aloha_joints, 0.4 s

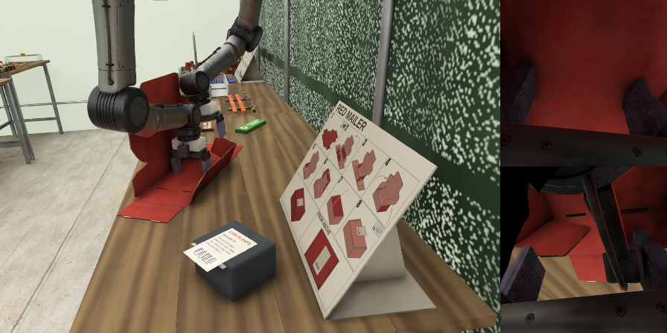R joints 38 32 -107 110 41 -75 -16, 190 -114 897, -18 -6 -98, 93 32 -19, 94. L joints 2 12 -71 88 6 -77 -2, 173 -8 815, 0 0 -100, -95 -32 0, 93. Torso joints 603. Base. Camera -653 741 1277, 57 -72 -39, -80 -60 -4
[0.029, 0.204, -1.232, 1.532, 0.098, -1.350, -0.027, 0.99, 0.668, 0.554, -1.870, 1.926, 0.714, -1.300, -0.271, 1.00, 0.603, 0.000, 0.000, 0.000]

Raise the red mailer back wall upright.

[0.030, 0.194, -1.234, 1.487, 0.095, -1.314, -0.028, 1.00, 0.640, 0.574, -1.885, 1.947, 0.605, -1.277, -0.233, 1.00, 0.602, 0.000, 0.000, 0.000]
